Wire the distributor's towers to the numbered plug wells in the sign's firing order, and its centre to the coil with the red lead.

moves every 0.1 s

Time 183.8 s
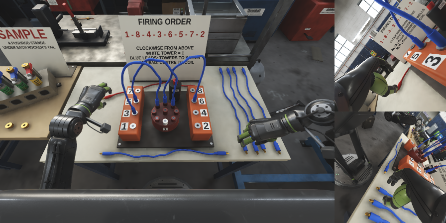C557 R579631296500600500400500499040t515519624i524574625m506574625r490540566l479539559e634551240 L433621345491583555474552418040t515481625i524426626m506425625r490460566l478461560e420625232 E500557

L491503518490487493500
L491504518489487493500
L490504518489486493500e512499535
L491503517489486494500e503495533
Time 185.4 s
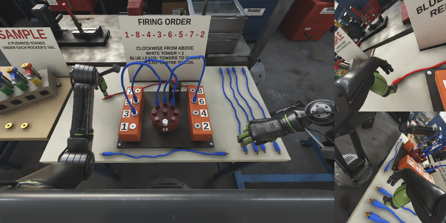C557 R579631296500600500400500499040t515519624i524574625m506574625r490540566l479539559e634551240 L424631362500600500546500411040t515481625i524426626m506425625r490460566l479461560e427618273 E500557

hold
hold
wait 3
L498500499
hold
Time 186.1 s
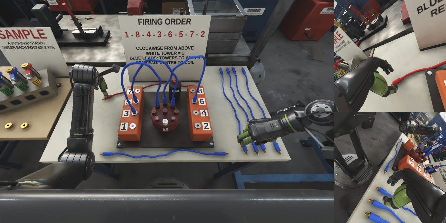C557 R579631296500600500400500499040t515519624i524574625m506574625r490540566l479539559e634551240 L424631362500600500546500411040t515481625i524426626m506425625r490460566l479461560e427618274 E500557

hold
hold
L500505498t500494500i500505500m500504501
L501511498501501500500
L501513498t500494500i500506500m500505500
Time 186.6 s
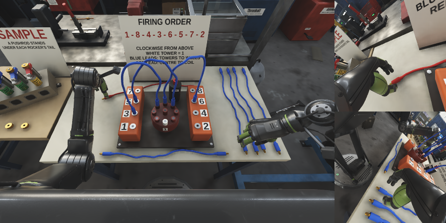C557 R579631296500600500400500499040t515519624i524574625m506574625r490540566l479539559e634551240 L424634362500600500545500411033t515477625i524429626m506428626r490460566l479461560e428619272 E500557

L500512498500501500500t500499500i500501500m500501500
L500509498t501491498i499505499m500505498r500500499l500500499
L500507498t500499500i500502500m500503500r499500500l501500500
L499503499t501492498i499505499m500504499r500500499l500500499
